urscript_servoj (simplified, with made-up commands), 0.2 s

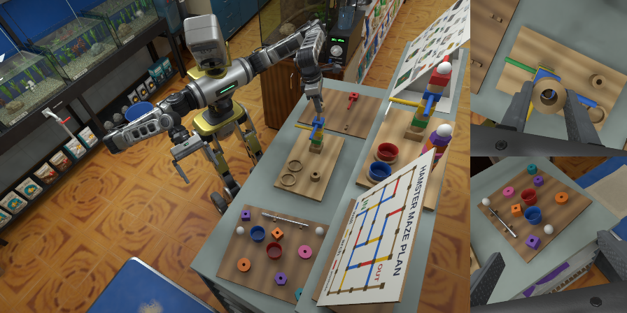R joints 98 85 -69 132 -107 77 48, 434 -320 245, 77 0 -64, 0 -100 0, 110. L joints 128 33 -103 87 -75 101 90, 485 188 273, 20 17 -96, 64 -77 0, 36. Torso joints 364. Base. Camera 1071 -462 1010, -60 27 -75, 55 82 -16
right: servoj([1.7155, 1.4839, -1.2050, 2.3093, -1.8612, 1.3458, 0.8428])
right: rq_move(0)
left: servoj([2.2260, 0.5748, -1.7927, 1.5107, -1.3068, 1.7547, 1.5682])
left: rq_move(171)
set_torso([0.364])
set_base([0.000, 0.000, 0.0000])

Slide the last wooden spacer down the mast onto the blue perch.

left: servoj([2.2146, 0.5824, -1.7968, 1.5303, -1.3149, 1.7413, 1.5801])
left: rq_move(255)
set_base([0.000, 0.000, 0.0001])
